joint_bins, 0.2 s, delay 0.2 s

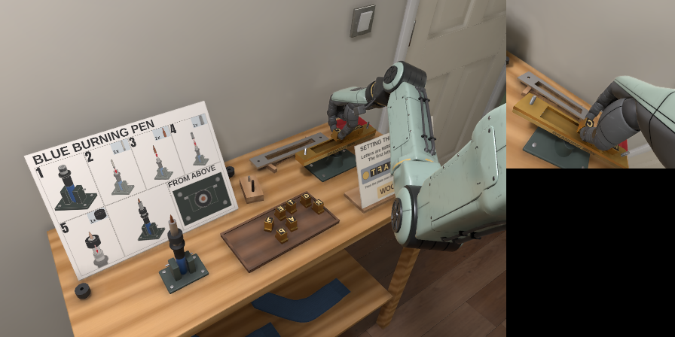R joints 23 25 84 27 -72 -36, 724 -155 946, 14 4 -99, 96 23 15, 4, tips 20 40 148, 22 73 150, 8 54 76, -14 51 67. Torso joints 716. Base. Camera -63 294 1532, 75 -19 -63, -26 -96 -2

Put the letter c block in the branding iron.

127 125 129 126 132 129 0 128 128 128 128 128 128 128 128 128 128 128 128 128 128 128 128
